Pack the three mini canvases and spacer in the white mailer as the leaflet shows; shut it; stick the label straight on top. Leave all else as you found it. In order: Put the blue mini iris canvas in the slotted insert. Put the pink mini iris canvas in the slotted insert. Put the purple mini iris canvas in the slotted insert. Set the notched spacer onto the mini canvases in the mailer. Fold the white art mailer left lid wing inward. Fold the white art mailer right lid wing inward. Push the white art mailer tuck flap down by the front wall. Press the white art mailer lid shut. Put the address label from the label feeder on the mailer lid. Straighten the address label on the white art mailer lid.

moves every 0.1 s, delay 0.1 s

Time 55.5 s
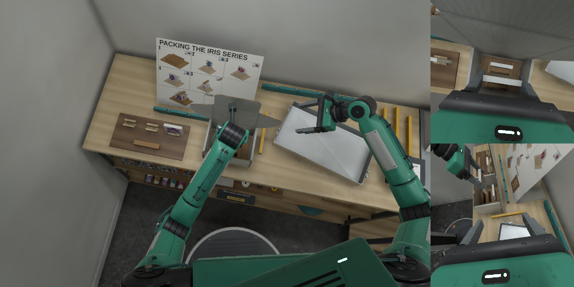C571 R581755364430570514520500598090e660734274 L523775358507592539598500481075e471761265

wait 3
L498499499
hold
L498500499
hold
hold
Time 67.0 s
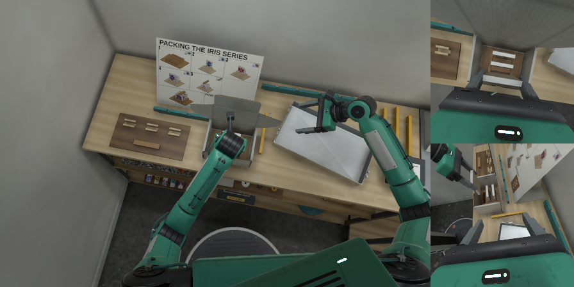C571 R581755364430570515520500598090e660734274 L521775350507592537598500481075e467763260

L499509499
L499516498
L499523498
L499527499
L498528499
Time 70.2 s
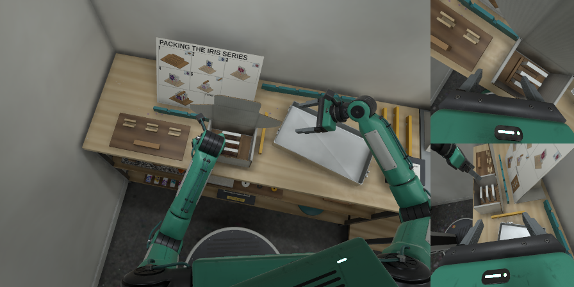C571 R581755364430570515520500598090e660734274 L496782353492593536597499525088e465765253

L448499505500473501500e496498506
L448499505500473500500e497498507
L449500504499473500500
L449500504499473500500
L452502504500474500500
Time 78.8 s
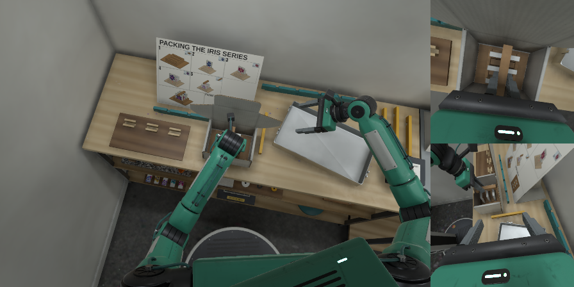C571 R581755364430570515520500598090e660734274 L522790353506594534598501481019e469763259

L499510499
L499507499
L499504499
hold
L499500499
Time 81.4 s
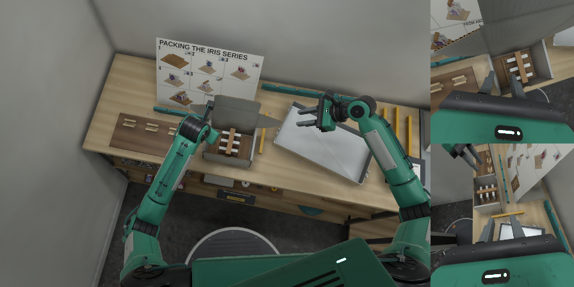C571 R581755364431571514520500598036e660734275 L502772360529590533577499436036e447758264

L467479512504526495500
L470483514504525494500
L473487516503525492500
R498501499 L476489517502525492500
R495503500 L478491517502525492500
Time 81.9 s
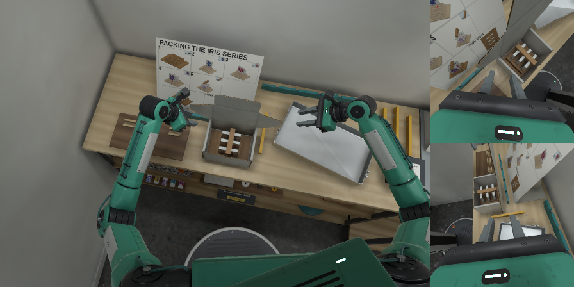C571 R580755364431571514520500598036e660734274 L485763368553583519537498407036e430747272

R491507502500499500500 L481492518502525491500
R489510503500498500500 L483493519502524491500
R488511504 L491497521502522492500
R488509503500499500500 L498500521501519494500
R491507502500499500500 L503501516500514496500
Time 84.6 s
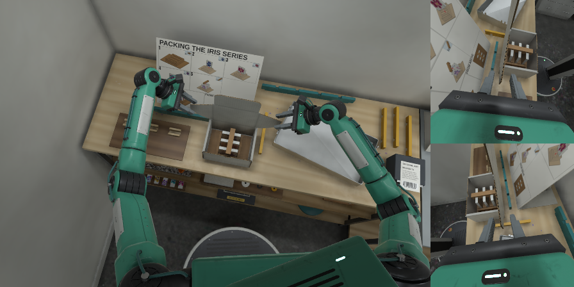C571 R564771367430571513519500598036e647742279 L487770382570571487481500402036e439734295

hold
hold
R500499499500500500464 L500498499500500500464
hold
L500499499
hold
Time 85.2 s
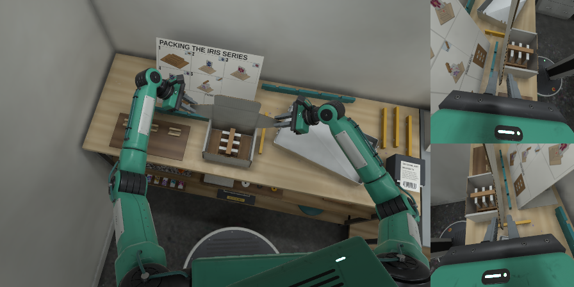C571 R563772367430571513519500598010e647742279 L487770382570571487481500402010e440734295

hold
hold
R500499499 L500499498500499500500
R499499497501504499500 L500499496500496500500
R498499495501508500500 L500499494500493500500
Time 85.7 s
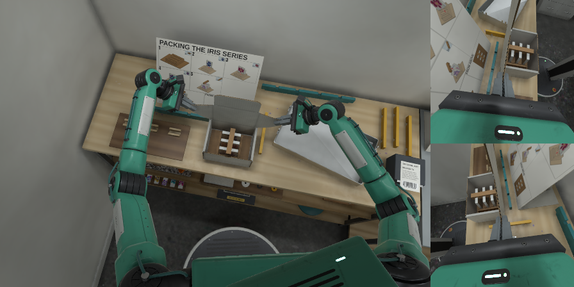C571 R563771367430571513519501598002e647742279 L487770382570571488483500401002e439734295

R496499490501513500500 L500499490500487501500
R494499487500519500500 L500499487499481501500
R493499486500522500500 L501500484499478501500
R491499486501523500500 L502500484500477501500
R490499487501523500500 L504501485500476501500
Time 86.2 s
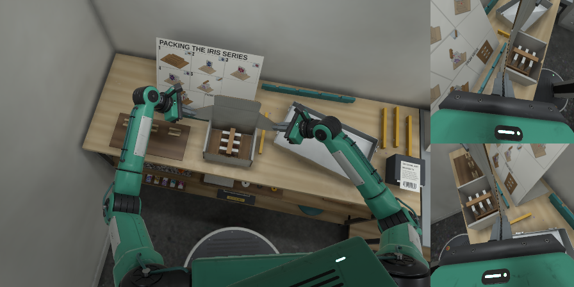C571 R562771362439571535550500587002e649746269 L487770376570571511515500401002e434744281

R489499488500523500500 L505500485499476501500
R488499490500523501500e466525478 L506500486499477501500
R487499491501523501500e460526478 L507500486500477501500e510518470
R486499491501524500500 L509500486500477500500
R486499492501523501500 L510500487500477500500
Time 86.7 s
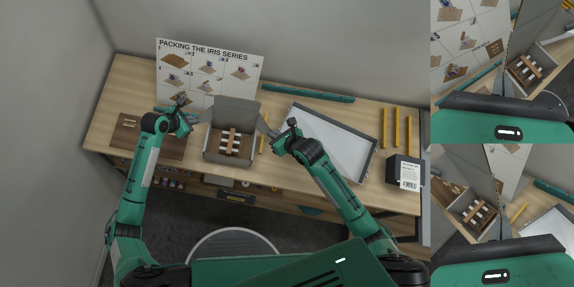C571 R556772356462571559584500555002e635759255 L490770369557571541558500419002e434755260

R486499494500523501500 L511500489500477500500
R485499495500523501500 L512501490500477500500
R485499496501523501500 L513501490500477500500
R486499497502522501500 L513501490501478500500
R486499497503521501500 L513501491502479499500e543512478
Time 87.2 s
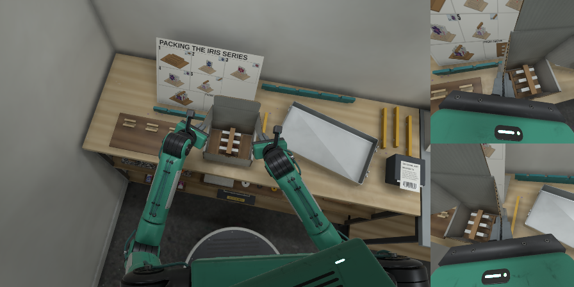C571 R549772353492570570599499512002e607768246 L496770363533570563588500453002e448764247

R487500497504520501500 L512502491503481499500
R490500497503515501500e472500497 L509502493503486499500
R493500497502509500500 L506502495502491500500
L504501498
L502500499500499501500
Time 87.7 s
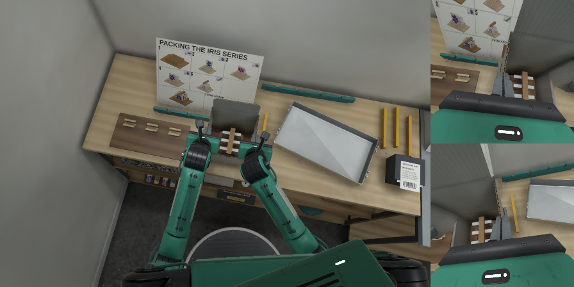C571 R543773352513567573599499483002e588768242 L500771360515567573598500480002e467768237

R499498499 L501500499
hold
R499499498501500501500 L501500498501500500500
R498500497503501500500 L501502497503499500500
R497502495506502500500 L501504496506498499500
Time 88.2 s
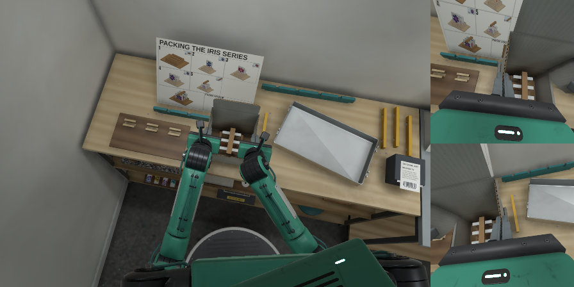C571 R543773352513566574598500482002e588768242 L501771360515566573598500480002e468768237

R496506492510502499500 L501507493511498498500
R496510490515502498500 L501511491515498498500
R497513488518501497500 L500514489518499497500
R498514488519499496500 L499516489520500497500
R498515489518498496500 L498517490519502498500
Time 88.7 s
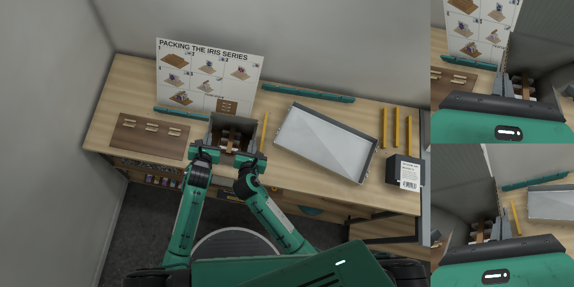C571 R542778348519544588598501478002e591769233 L501776357515544588599499484002e469769221

R499514491516497496500 L497516491517502499500
R499511494512497497500 L498513493512502499500
R499506496507498498500 L500509495507502500500
R499502497 L500504497503501500500
R499500498501499500500
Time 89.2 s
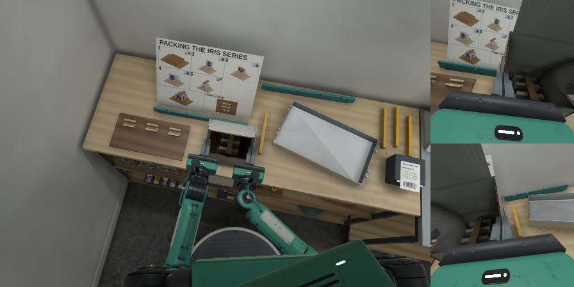C571 R542784345519521596598500481002e599769228 L499783354519521596598500481002e468768210

L501501498
L501501499500500501500
hold
L501501499500501501540
L501500499500501501540
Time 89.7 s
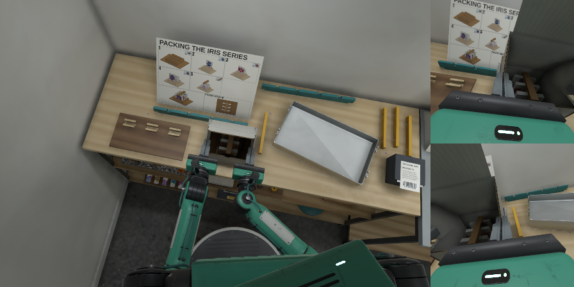C571 R542785345518521596598500481002e599769228 L499783354518521596598500481002e468768210

L501500499500500501540
L500499499500500501534
R501499499
hold
hold
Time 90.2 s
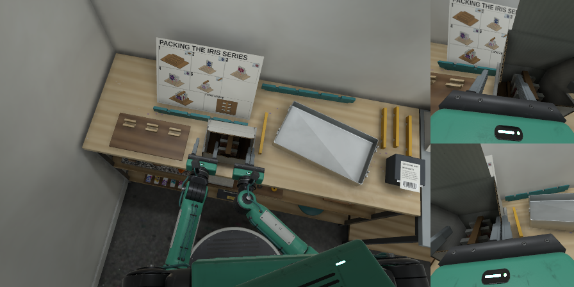C571 R541784345518521596598499482002e599769228 L499783354519521596598501481063e467768210

L499498495
L498496489
L496492483500503500500
L495486480498506501500
L496477481492511503500
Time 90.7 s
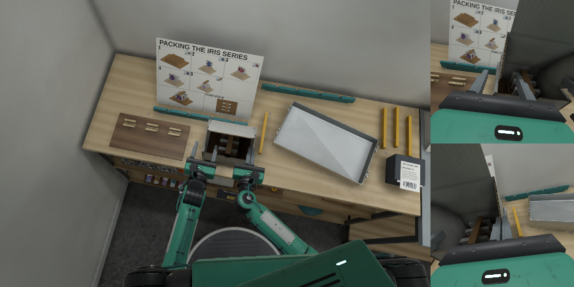C571 R542784345518521596598499482002e599769228 L498781348522522595597501478063e464767206

L499469483488516505500
L502465486486519506500
L505464488485521507500
L509465492486523509500
L513466496488524510500
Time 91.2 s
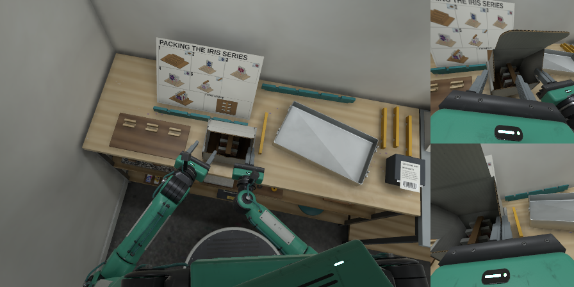C571 R541784345518521596598499482002e599769228 L499764340546547576585502447063e422755222

L515467499490525511500
L516468500491525511500e482466566
L516467501491525511500e495471562
L517467502491525511500
L517472504494523513500
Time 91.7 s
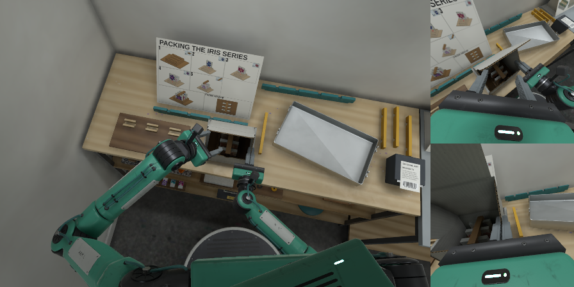C571 R541784345518521596598499482002e599769228 L506747340560569539552503415063e404736258

L517477507498520515500
L518485512502517518500
L518493516506514521500
L518497518508513523500
L518497518509512523500
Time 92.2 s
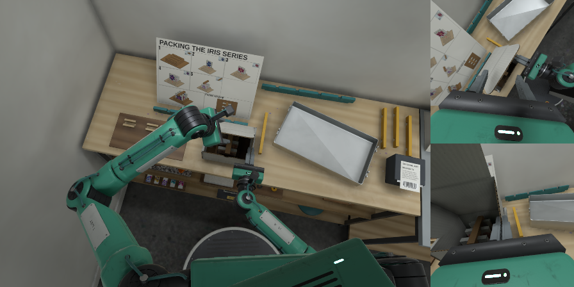C571 R541784345518521596598499482002e599769228 L515739346543588522518516403063e415725287

L518497519510512523500
L518498519510512522500
L519501517507510519500
L520505513505507515500
L517510505502505510500
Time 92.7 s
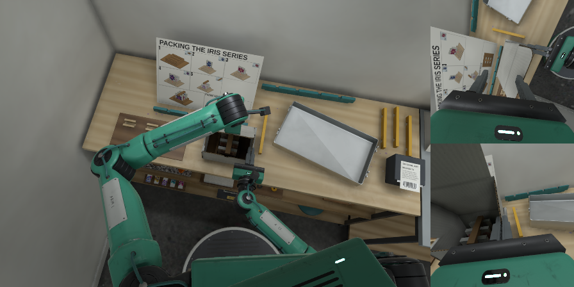C571 R541784345518521596598499482002e599769228 L525740357511595530487531406063e433714307

L512514495499502504500
L505518486498500501500
L499520481497500501500
L497523482496500501500
L498527486495500501500
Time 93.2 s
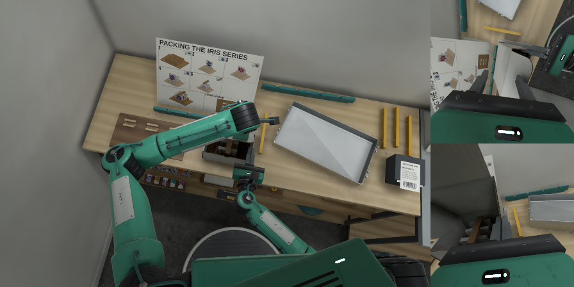C571 R541785344518521596598499482002e600769228 L528749353505596527481528406063e440715309

L500530492493500501500
L501532499491500501500
L502530505490500502500
L503527509489500502500
L503523510489500502500
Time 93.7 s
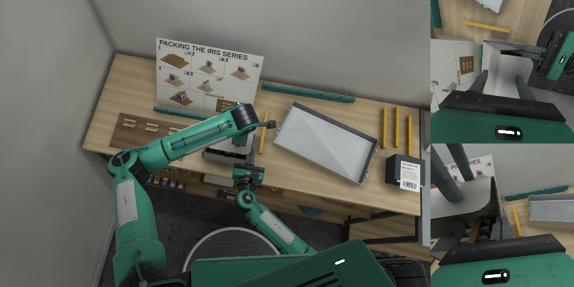C571 R542784345518521596598499482002e599769228 L528765351502599510481510402064e443721307

L503517509490499502500
L502511506493499502500
L501506503496500501500
hold
L500500500
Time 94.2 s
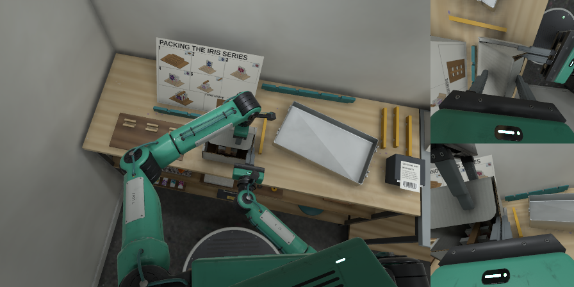C571 R542784345518521596598499482002e599769228 L529772355499600495481494402064e451721309

hold
hold
R500499499501500500532
hold
hold
hold
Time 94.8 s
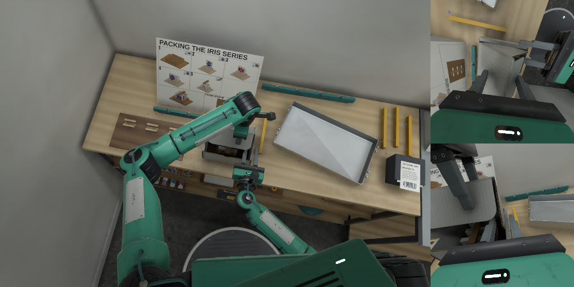C571 R541784345518520596598499482034e599769228 L529772355499600495481495402064e451721309

R500499496
R499497491
R498496484499499501500
R498495477498498500500e507499487
R501494475496496500500e514498485 L500501498502500500500
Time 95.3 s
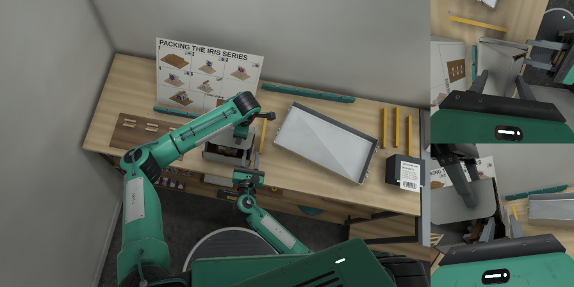C571 R541783340517522596599499483034e600769225 L529772355499600495481495402064e451721309

R507494478492492500500 L500503497504500499500
R514494483488487500500 L499506495508500498500
R519494486485484500500 L499509493513500498500
R519494487484483500500 L498511492515500497500
R518495487485483500500e555488517 L498512491515500497500
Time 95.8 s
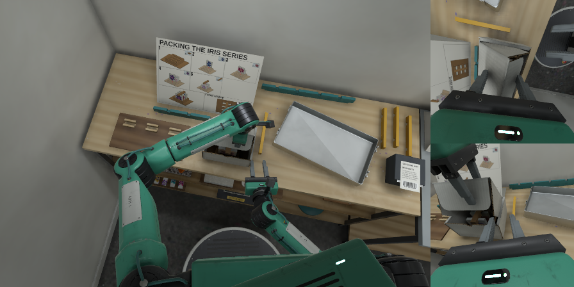C571 R547780330496542591600498505034e616766218 L529775353501599510481510402064e446724306

R515496489487486499500e549487521 L498511492513500497500
R511497493490490499500e533489517 L499507494509500498500
R506498496494494500500e519493510 L499505495505500499500
Re508497505
hold
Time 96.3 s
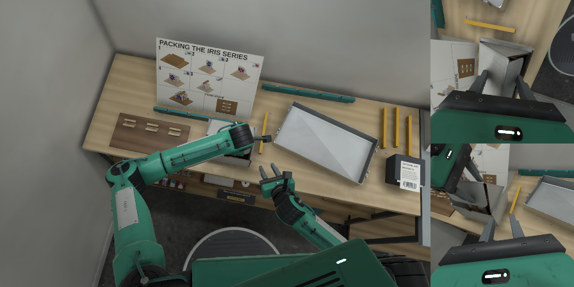C571 R554779326479557579597500525034e637760226 L528779351505596528482528406064e439728300

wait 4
R500500499
hold
hold
hold
L500500498500500500503
L499501497
L499502497502500499500
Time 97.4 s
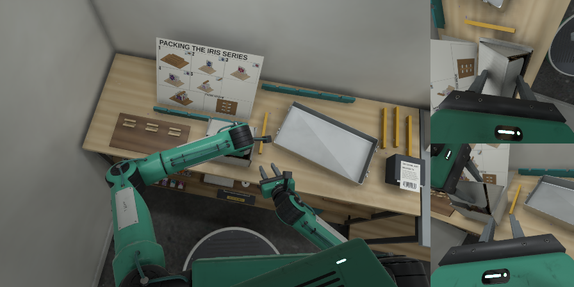C571 R554779326480557579597500525034e638760226 L528779350505596528482528406067e439728300

L499503497504500499500
L499505496507500499500
L499508496509500498500
L499509496510500498500
L499509496510500498500
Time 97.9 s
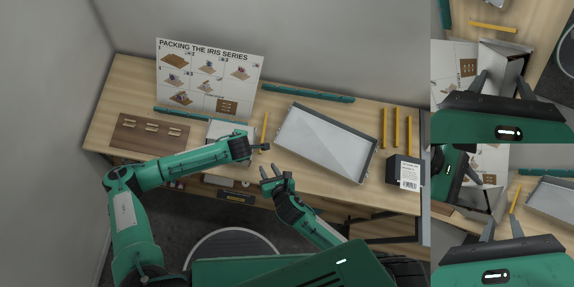C571 R554779326480557579597500525034e638760226 L528782349508592539483540410068e436730297

L499507496508500498500
L499504497505501499500
hold
L500500499501500500500
hold
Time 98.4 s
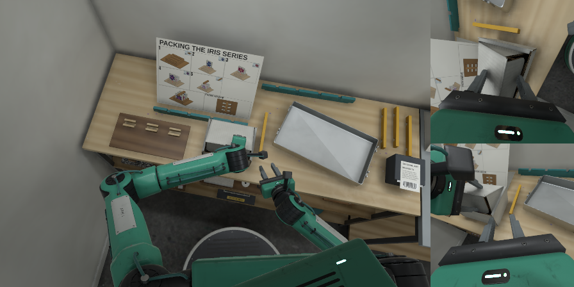C571 R554779326480557579597500525034e638760226 L528784348510587549483550415068e434733293

hold
R507499497501500498500 L500501498497500500500
R517499494501499494500 L499501496495500501500
R531500491501497490500 L499502493491500502500
R543500488502497487500 L499503491487500503500
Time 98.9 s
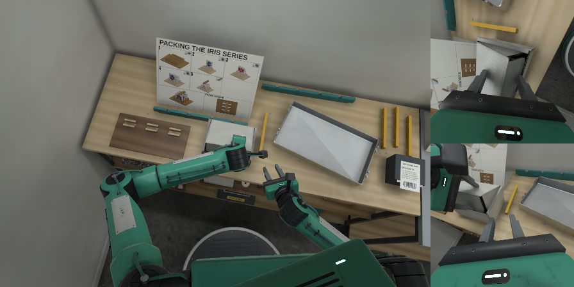C571 R559779324482558580596494526034e641759225 L528785347509589544483545412068e434733293

R550500487503497485500e545471493 L499504491486500503500
R552499486503496484500 L498506490487500503500
R552499486502496483500 L498510491491500502500
R552500486502496483500 L498512492495500501500
R552499486503496483500e540456494 L498513493
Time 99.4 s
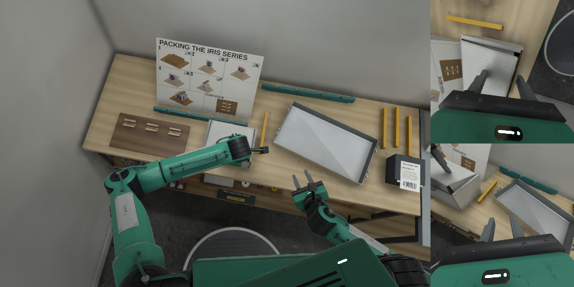C571 R588779318493558581588465532034e665742221 L527789343505597525481525405068e437732296

R551499486503497483500e536455496 L498512495
R551500486502497484500 L499509497
R552499486502497484500 L499505499
R552499486503497483500
R551499486503496483500
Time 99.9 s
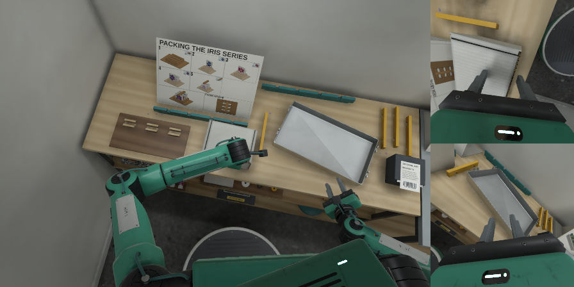C571 R617778311504554584569438536034e685714219 L527793341504597524481524405067e438734294

R551499486502496483500e521448517
R552499486502497483500
R552500486503498484500
R552501486503498486500
R552503486502498487500
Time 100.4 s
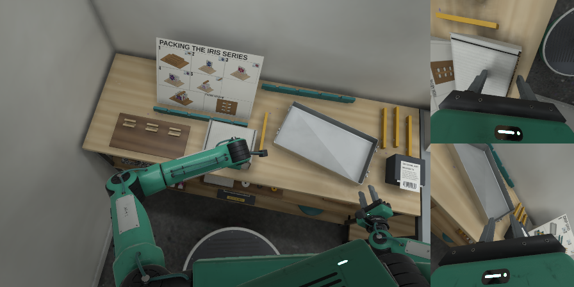C571 R647778304513546588544418536034e695686228 L527793341504597524481525405067e438734294

R552504486501498488500
R551505485501498489500
R551505485502498489500
R552505485502499489500
R551505486502499490500
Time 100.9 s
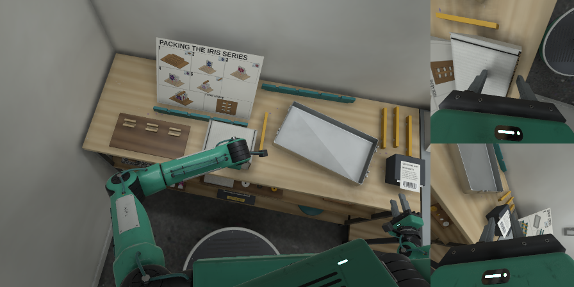C571 R676781297518539590523409535034e697672239 L527793341505597524481525405067e438734294

R547507488501499491500
R542509491501499491500
R531513498501499493500
R519517504
R509515506500500499500
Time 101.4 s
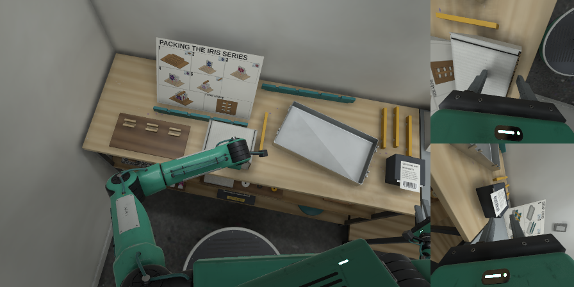C571 R698787294520534592508406533034e697674237 L527793341504597524481525405067e437734294

R502511505500500499500
R500505502
R499500500
hold
hold
hold
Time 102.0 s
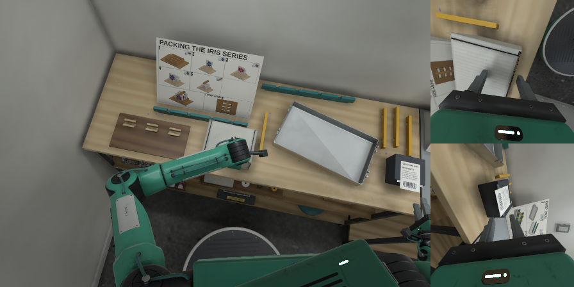C571 R700791296521534592507406533034e696681231 L527793341505597524481525405067e437734294

hold
hold
R499498500
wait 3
R497500502501500500500 L499496499
R495501507502501500500 L498490500
R494503513503501499500e498514494 L497481503499498499500
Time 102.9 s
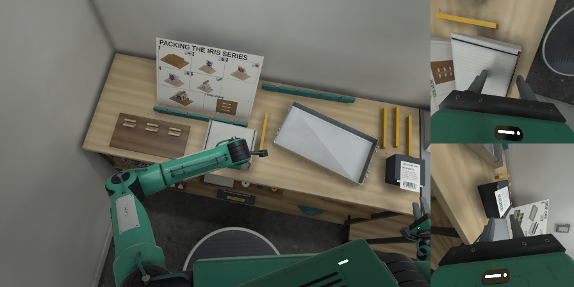C571 R699791297521533592508406532034e696681230 L527792341504597524481524405067e437734294

R493505517504501498500e496520491 L494476506498497497500e494490506
R494505518504501499500e495522489 L489477512497494495500e490489504
R495505517 L484480519496490492500
R499504516501500500500 L480482524494487490500
R501502515 L478483528493486489500
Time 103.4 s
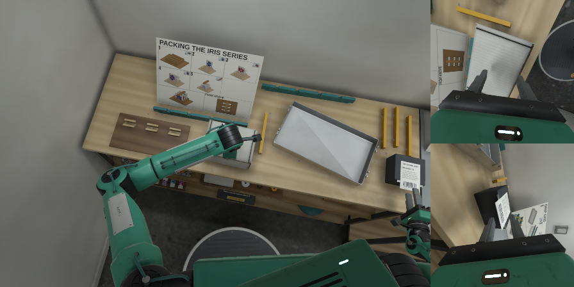C571 R697795307523528593507404527034e694691226 L521781348511597519495520402067e432730295

R502502510 L478484528493486489500
R501501506 L479484527494486489500
L479484526494486490500
L480486524494488491500
L485489519496491493500
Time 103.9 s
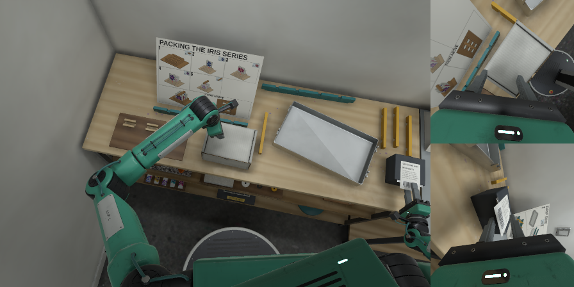C571 R697796311523528593507404527034e693695225 L510772364527596512525505403067e426727294

L490493512498494495500
R500499499 L495496505499496497500
hold
hold
hold
hold
